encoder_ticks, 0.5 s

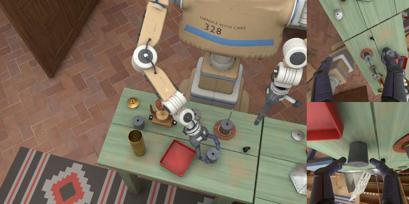R joints 76 7 -107 65 -25 1 -9, 505 42 49, 27 61 -74, -91 41 1, 59, tips 0 -38 146, 0 38 147. L joints 130 25 -115 117 -68 28 -24, 346 199 251, 0 0 -100, 92 -40 0, 126, tips 0 75 146, 0 -74 147. Torso joints 528. Base. Camera 936 -16 1292, -43 -18 -88, -27 96 -6
2914,2128,828,2782,1764,2057,1950,59,0,-38,146,0,38,147,3522,2335,740,3374,1275,2362,1770,126,0,75,146,0,-74,147,528,0,0,2048

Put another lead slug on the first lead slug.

2911,2125,818,2776,1775,2058,1952,35,0,-30,146,0,30,147,3523,2335,740,3374,1275,2363,1770,126,0,75,146,0,-74,147,527,0,0,2048
